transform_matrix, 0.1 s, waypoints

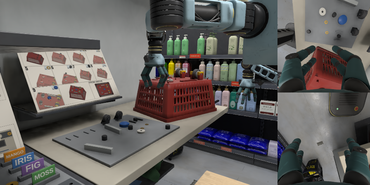R 334 -301 47, 0 0 -100, 0 100 0, 112, tips 19 -66 131, 19 66 131, -19 66 131, -19 -66 131. L 370 356 188, 1 0 -100, 87 49 1, 41, tips 19 28 131, 19 -28 131, -19 -28 131, -19 28 131. Base. Camera -363 887 303, 84 -51 -17, -52 -85 0
right matrix: -1.000 0.000 -0.003 0.334 0.000 1.000 0.001 -0.301 0.003 0.001 -1.000 0.047; gripper: 0.112; thumb: 0.019 -0.066 0.131; index: 0.019 0.066 0.131; middle: -0.019 0.066 0.131; ring: -0.019 -0.066 0.131
left matrix: -0.485 0.874 0.010 0.370 0.874 0.485 -0.004 0.356 -0.009 0.007 -1.000 0.188; gripper: 0.041; thumb: 0.019 0.028 0.131; index: 0.019 -0.028 0.131; middle: -0.019 -0.028 0.131; ring: -0.019 0.028 0.131
base: 0.000 0.000 0.000

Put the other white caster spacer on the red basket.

right matrix: -1.000 0.000 -0.001 0.334 0.000 1.000 0.000 -0.301 0.001 0.000 -1.000 0.047
left matrix: 0.015 1.000 0.003 0.327 1.000 -0.015 -0.001 0.412 -0.001 0.003 -1.000 0.126; thumb: 0.019 0.029 0.131; index: 0.019 -0.029 0.131
